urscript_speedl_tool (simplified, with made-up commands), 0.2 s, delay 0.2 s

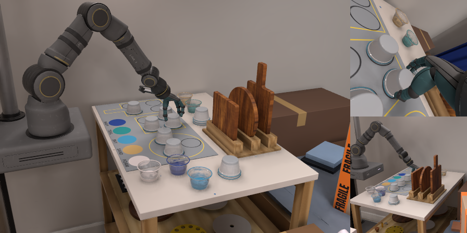R -6 573 1382, 7 99 -8, 75 0 66, 63, tips 12 1 104, 20 78 106, 5 77 106. Base. Camera 616, 0 38 92, 100 0 0

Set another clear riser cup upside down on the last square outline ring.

speedl(in_tool([-0.198, -0.043, -0.017, 0.02, 0.03, -0.06]), a=5)
rq_move(39)
set_thumb([0.005, 0.004, 0.000])
set_index([0.000, 0.000, 0.000])
set_middle([0.000, 0.000, 0.000])
set_base([0.000, 0.000, 0.00])
